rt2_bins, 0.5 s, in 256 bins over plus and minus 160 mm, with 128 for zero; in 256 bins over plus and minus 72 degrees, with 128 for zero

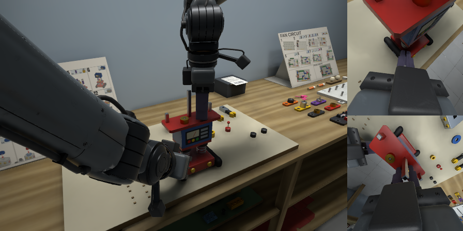R 222 4 181, 1 0 -100, 93 -37 0, 20. L 179 79 66, 58 -48 -66, -64 -77 0, 3. Base. Camera -219 195 430, 85 -23 -47, -28 -96 -4

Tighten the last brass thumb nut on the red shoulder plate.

0 128 128 128 128 129 115 228 128 128 128 128 128 128 238 128 128 128
